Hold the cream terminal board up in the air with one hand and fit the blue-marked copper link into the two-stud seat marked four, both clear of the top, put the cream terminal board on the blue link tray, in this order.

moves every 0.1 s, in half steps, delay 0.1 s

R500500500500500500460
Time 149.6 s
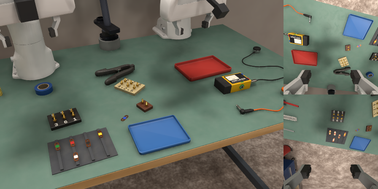C534 R444556381500600500586500551080e396469486 L538571428500600500414500449080e547481542

R511514508500508500460
R528536520500520500460
R546560534500530500500
R559576543500536500460
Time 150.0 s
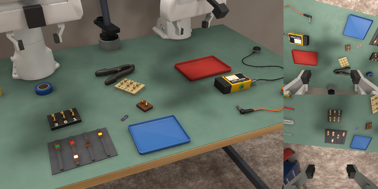C534 R449561384500600500591500542057e397469485 L538571428500600500414500449080e547481542

R565584548500538500467
R565588548500538500500
R565588548498536499500
R565590548498536499500
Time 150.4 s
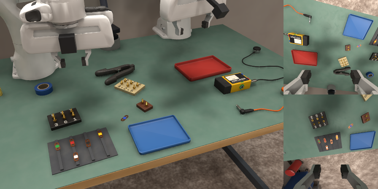C534 R463580394499600500599501513034e402470480 L538571428500600500414500449080e547481542

R564590546498536499500
R560592544501538498500
R559594543501540498500
R557598542498542499500
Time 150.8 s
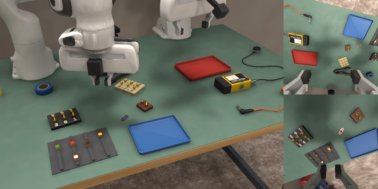C534 R476600404500600500599501483017e412474470 L538571428500600500414500449080e547481542

R550596538498542499500
R539590530499542497500
R525572516499538497500
R514552508500530500500
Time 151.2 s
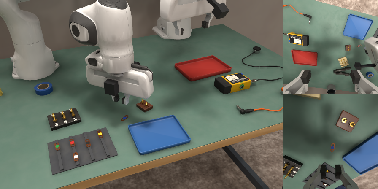C534 R486620412500600500588500452017e424482459 L538571428500600500414500449080e547481542

R505528503500518500500
hold
hold
hold
hold
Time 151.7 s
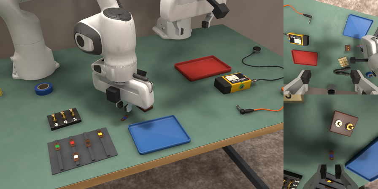C534 R487625413500600500581500442017e430486456 L538571428500600500414500449080e547481542

R501518498500496500500
R502534496500494500500
R499536497
R499524497
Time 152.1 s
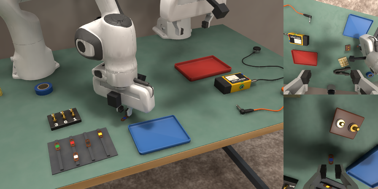C534 R487630412500600500583501444017e432489454 L538571428500600500414500449080e547481542

R500518500
R500512500
R500508500
R500502500
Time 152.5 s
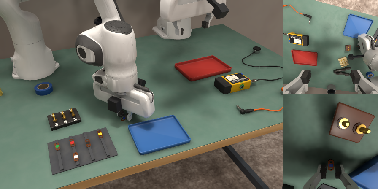C534 R487634412500600500583501444017e434491452 L538571428500600500414500449080e547481542

hold
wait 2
R500502500
hold
R500504500
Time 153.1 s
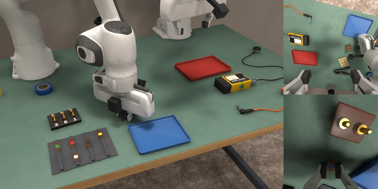C534 R487634412500600500583500444017e434491452 L538571428500600500414500449080e547481542

hold
R500504500
R500500500
hold
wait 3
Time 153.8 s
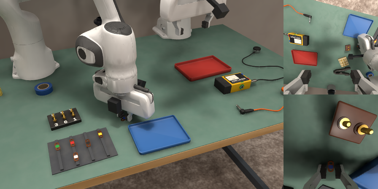C534 R487634412500600500583500444017e434492452 L538571428500600500414500449080e547481542

hold
R500500500498500499494
R500502500
hold
R503502499
hold
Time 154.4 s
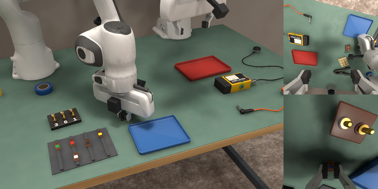C534 R487634412500600499583499444012e434492452 L538571428500600500414500449080e547481542

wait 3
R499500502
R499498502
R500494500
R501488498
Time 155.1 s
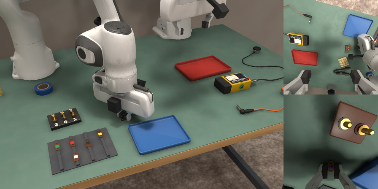C534 R487634412500600500583500444012e434492452 L538571428500600500414500449080e547481542

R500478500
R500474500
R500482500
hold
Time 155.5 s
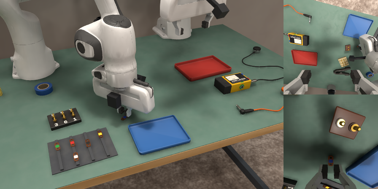C534 R487629412500600499583499444012e432489454 L538571428500600500414500449080e547481542

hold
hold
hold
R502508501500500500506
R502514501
